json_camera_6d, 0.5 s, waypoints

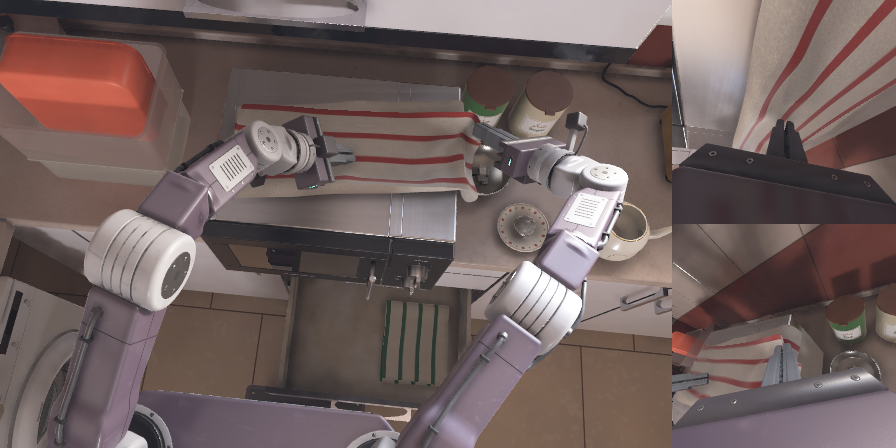R 269 -171 1015, -48 -47 74, 87 -16 46, 2. L 18 -124 1007, 53 -7 85, -25 -97 7, 4. Camera 2122, 0 -32 -95
{"right": {"position": [0.269, -0.171, 1.015], "rotation": [0.101, -0.867, -0.488, 0.872, -0.158, 0.463], "gripper": 0.002}, "left": {"position": [0.018, -0.124, 1.007], "rotation": [-0.813, 0.246, 0.528, -0.247, -0.967, 0.071], "gripper": 0.004}}

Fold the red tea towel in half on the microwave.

{"right": {"position": [0.269, -0.172, 1.015], "rotation": [0.101, -0.867, -0.488, 0.873, -0.158, 0.462], "gripper": 0.000}, "left": {"position": [0.018, -0.121, 1.017], "rotation": [-0.812, 0.247, 0.528, -0.247, -0.966, 0.071], "gripper": 0.007}}
